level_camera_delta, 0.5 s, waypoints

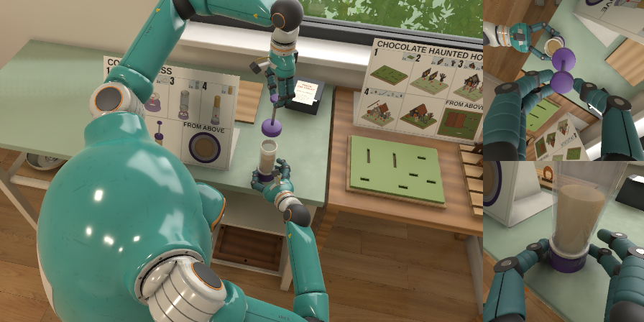R 97 928 706, -30 33 89, 92 -16 37, 57, tips 0 -28 147, 12 54 146, -12 40 147. L 111 661 752, 1 100 0, -40 0 92, 24, tips 0 20 145, 12 -21 146, -12 -20 146. Base. Camera 954, 2 78 63, 100 -3 0

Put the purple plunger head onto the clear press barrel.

R500500500500500500485t500515496i500500500m500477496 L499503487500497500485t500474488i500523491m500521491 B500500500
